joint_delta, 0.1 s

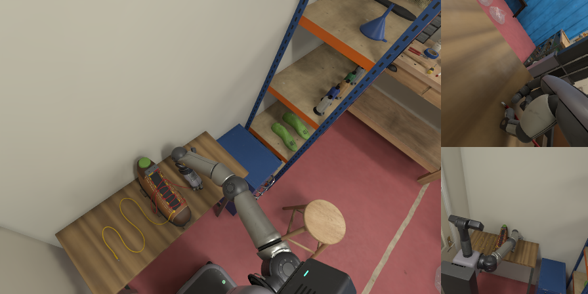R joints 89 22 49 40 128 101 7, 513 -237 6, 0 0 -100, -100 -5 0, 5, tips 14 27 90, 15 52 92, 6 37 62, -8 34 55. Torso joints 783. Base. Camera 251 88 1043, 27 -46 -84, -68 -71 17

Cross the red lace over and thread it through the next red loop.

R512497505528506497528501t500499500i500500500m500500500r500500499 B500500500
